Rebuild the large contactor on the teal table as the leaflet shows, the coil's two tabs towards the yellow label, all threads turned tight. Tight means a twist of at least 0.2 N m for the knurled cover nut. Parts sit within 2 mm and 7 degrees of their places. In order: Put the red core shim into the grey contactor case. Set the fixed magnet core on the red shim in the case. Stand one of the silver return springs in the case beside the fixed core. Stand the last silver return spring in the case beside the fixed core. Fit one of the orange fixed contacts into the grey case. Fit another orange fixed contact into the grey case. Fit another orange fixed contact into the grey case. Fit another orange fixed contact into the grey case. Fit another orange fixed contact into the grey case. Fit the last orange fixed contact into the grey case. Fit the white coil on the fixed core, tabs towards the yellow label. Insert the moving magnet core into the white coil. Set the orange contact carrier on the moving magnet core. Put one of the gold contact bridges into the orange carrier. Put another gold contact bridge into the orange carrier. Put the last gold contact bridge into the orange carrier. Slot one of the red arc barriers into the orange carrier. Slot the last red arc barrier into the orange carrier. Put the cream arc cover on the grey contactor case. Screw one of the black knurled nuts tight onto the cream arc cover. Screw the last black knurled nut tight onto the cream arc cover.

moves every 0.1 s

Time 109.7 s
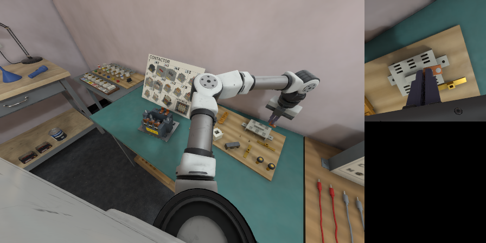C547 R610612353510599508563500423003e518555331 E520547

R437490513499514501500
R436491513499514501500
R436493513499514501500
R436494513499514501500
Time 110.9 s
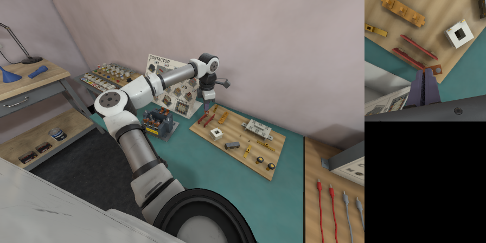C547 R528605370512599500509499400003e452559316 E520547

R436498514500513500500
R437498513500513500500
R437498513500514500500
R436499514500514500500
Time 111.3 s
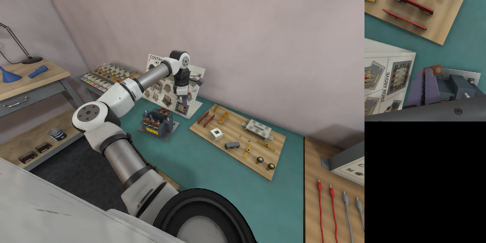C547 R501604376513599498489500401003e441563307 E520547

R437500513500514500500
R440500512500513500500
R446501511500513500500
R453502510500512500500
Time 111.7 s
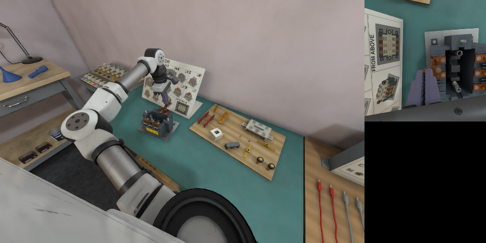C547 R476605381513599496470500405003e436565302 E520547

R462504508500511500500
R470506506500510500500
R480509504500508500500
R490512502500505500500
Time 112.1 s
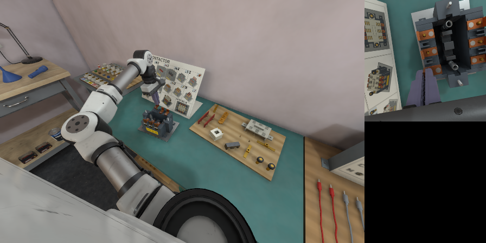C547 R465608383513599494458500409003e435567301 E520547

R498510501
R500505500
hold
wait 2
R500501500
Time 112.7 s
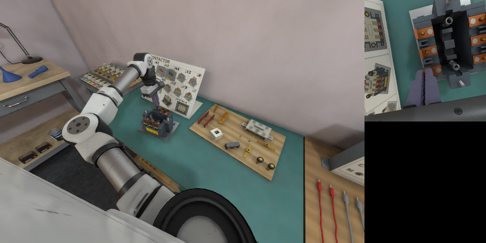C547 R465610383513599494457500410003e435568301 E520547

R499503500
R499504500
hold
R500502500
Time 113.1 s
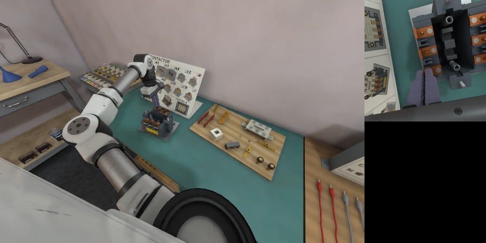C547 R465611383513599494457500410003e435569301 E520547

R500502500
R500503500
R500504500
R500504500
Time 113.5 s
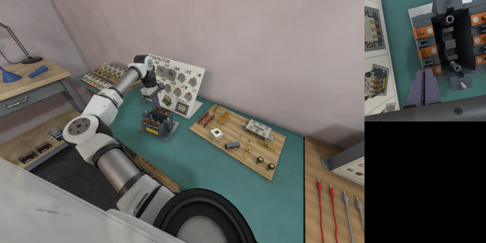C547 R465612383513599494457500410003e435570301 E520547

R500504500
R500504500
R500504500
hold
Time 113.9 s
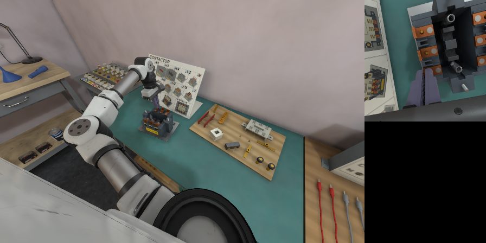C547 R465614383513599494457500410003e434570301 E520547

R500502500
hold
R500500500
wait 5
R500500500500500500540
R500500500501500500540
R500500500501500500540
R500500500500500500540
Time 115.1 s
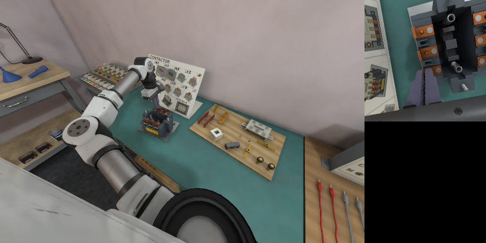C547 R465614383513599495457501410003e434570300 E520547

R500501500499500500540
R501500500500500500536
hold
R500500500
